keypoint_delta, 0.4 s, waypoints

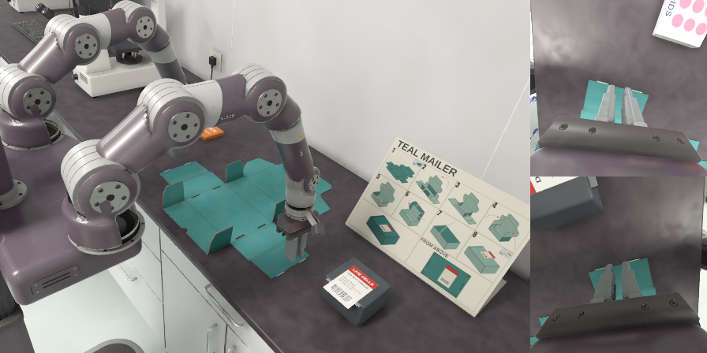R 156 773 784, 6 99 -10, -81 -1 -59, 16. L -218 774 1217, -9 99 6, 70 2 72, 16. Base. Camera 838, 6 57 82, 99 -10 0

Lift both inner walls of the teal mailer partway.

R512549494505498497505499498 L496548512497499506497500506 B500500500
